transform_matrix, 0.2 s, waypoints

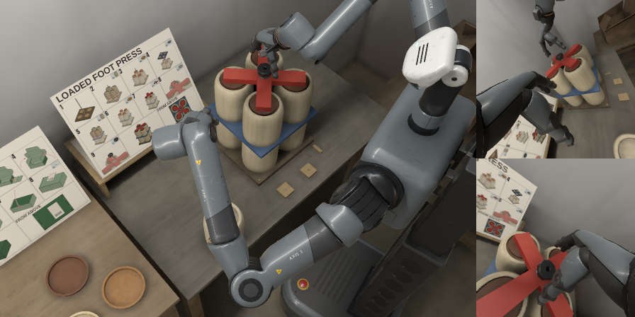R 523 -96 405, 0 0 -100, 88 -47 0, 96, tips 17 -13 122, 29 105 124, 6 107 125, -13 40 66. L 499 230 403, 5 -17 -98, -30 94 -17, 96, tips 17 13 122, 29 -106 123, 6 -107 124, -13 -40 66. Base. Camera 33 743 1399, 31 -44 -84, -82 -57 0
right matrix: 0.468 0.884 0.003 0.523 0.884 -0.468 -0.004 -0.096 -0.002 0.005 -1.000 0.405; gripper: 0.096; thumb: 0.017 -0.013 0.122; index: 0.029 0.105 0.124; middle: 0.006 0.107 0.125; ring: -0.013 0.040 0.066
left matrix: -0.952 -0.301 0.053 0.499 -0.306 0.937 -0.166 0.230 0.000 -0.174 -0.985 0.403; gripper: 0.096; thumb: 0.017 0.013 0.122; index: 0.029 -0.106 0.123; middle: 0.006 -0.107 0.124; ring: -0.013 -0.040 0.066
base: 0.000 0.000 0.000

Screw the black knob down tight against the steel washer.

right matrix: 0.373 0.928 0.003 0.523 0.928 -0.373 -0.003 -0.096 -0.002 0.004 -1.000 0.408; index: 0.030 0.106 0.124; ring: -0.013 0.041 0.066
left matrix: -0.952 -0.301 0.054 0.499 -0.306 0.938 -0.165 0.230 0.000 -0.174 -0.985 0.403
